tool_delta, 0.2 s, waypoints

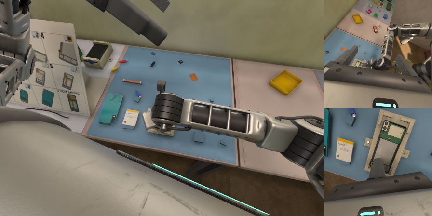R -10 467 218, -11 94 32, 95 0 31, 0. L -4 121 236, 79 60 -13, -6 -13 -99, 110. Base. Head 22 60. Camera 501, 0 87 50, 100 0 0

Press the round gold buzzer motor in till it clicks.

R498501504 B500500500 E499500
